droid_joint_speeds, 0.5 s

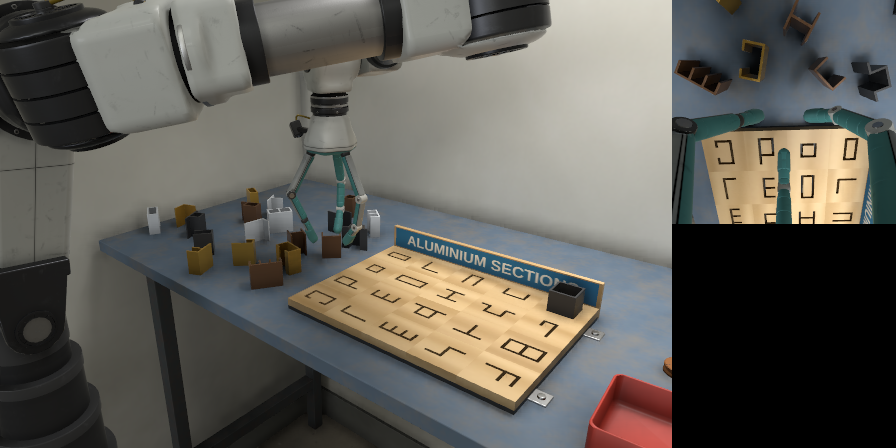R joints 109 43 -108 111 -84 79 -85, 460 -115 878, 0 0 -100, 87 -49 0, 51, tips 0 -32 200, 28 16 200, -27 16 199. Torso joints 287. Base. Camera -139 -729 1217, 66 67 -35, 71 -71 -2

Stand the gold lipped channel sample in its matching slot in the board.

[-0.05, -0.25, 0.08, 0.00, 0.00, 0.00, -0.22, 0.71, 0.000, 0.000, 0.000, 0.000, 0.000, 0.000, 0.000, 0.000, 0.000, 0.000, 0.000, 0.000, 0.000]
